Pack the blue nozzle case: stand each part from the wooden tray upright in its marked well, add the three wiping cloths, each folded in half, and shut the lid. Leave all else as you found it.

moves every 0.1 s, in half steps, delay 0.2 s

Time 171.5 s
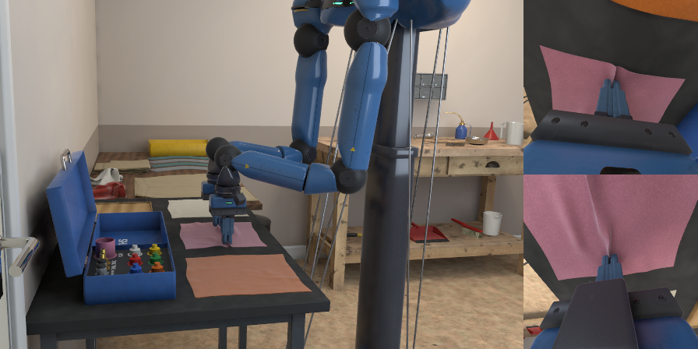C511 R469616650500600500403500477003e536564694 L480616607500600500403500477003e558564592

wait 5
L496504499
hold
L496506499
hold
hold
hold
hold
R498508500
hold
R498506500
hold
hold
hold
L496504499
hold
L496506499
hold
hold
R498500498 L496498499
R498492498500500502500 L496490499498500502500
R496478501499500504500 L496478499499500504500
R498466500499498506500 L500468500499500506500
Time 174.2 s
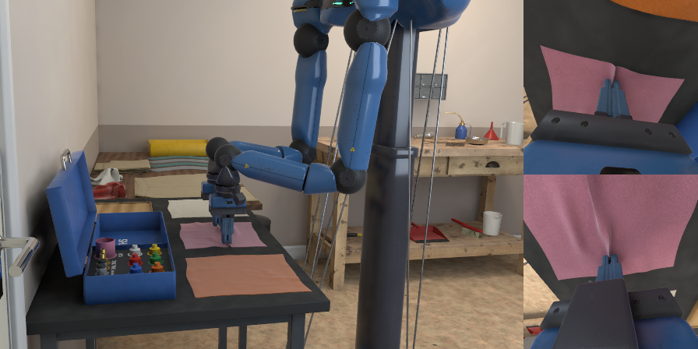C511 R469616650500600500403500477003e536564694 L479616607499600500403499477003e558564592

R500456500497498509500 L502456500497500509500
R500448500497500509500 L500446500497500509500
R498444500497500509500 L498444498497500509500
R493446497498500510500 L493446497498500510500
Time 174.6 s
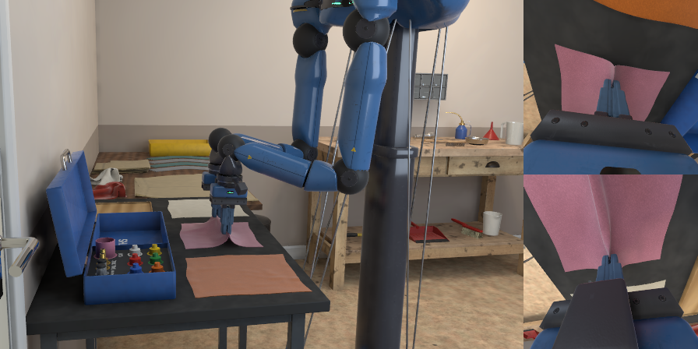C511 R469609650495600499403495476003e537564695 L479609606495600499403495477003e559564592

R491446495498500512500 L493446497498500512500
R491444495496500513500 L493446495496500513500
R489446494496500515500 L489446494496500515500
R486448490497500517500 L486446490496500515500
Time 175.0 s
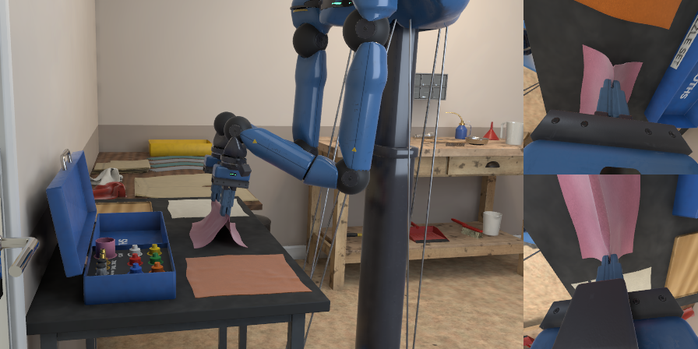C511 R467595650486599497404485477003e537564695 L478595606485599497404485477003e560564592

R481450485496500515500 L481450485496500515500
R477452479498500512500 L477454479496500513500
R472458474498500510500 L472460474498500510500
R467466471497500507500 L469464468497500509500
